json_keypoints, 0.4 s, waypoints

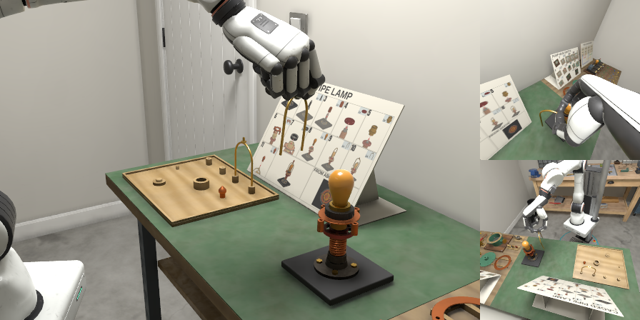R 630 110 315, 24 29 -93, 77 -64 0, 0, tips 25 56 154, 27 74 157, 9 64 89, -14 61 79, -31 59 72. Camera 477 -853 554, 5 94 -35, 100 -6 -1
{"arm": {"points": [601.3, 74.6, 425.9, 622.5, 116.0, 314.9, 637.8, 103.2, 314.8], "thumb": [24.6, 56.1, 154.4], "index": [26.7, 74.4, 156.6], "middle": [9.3, 63.6, 88.8], "ring": [-14.1, 61.2, 79.1], "little": [-31.2, 59.3, 71.9]}}

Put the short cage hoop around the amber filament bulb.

{"arm": {"points": [640.9, -28.5, 437.6, 677.9, -0.5, 326.4, 687.4, -18.1, 327.0], "thumb": [25.6, 66.2, 148.4], "index": [27.7, 66.4, 151.6], "middle": [9.3, 63.7, 88.7], "ring": [-14.3, 61.6, 78.8], "little": [-30.4, 58.7, 72.8]}}
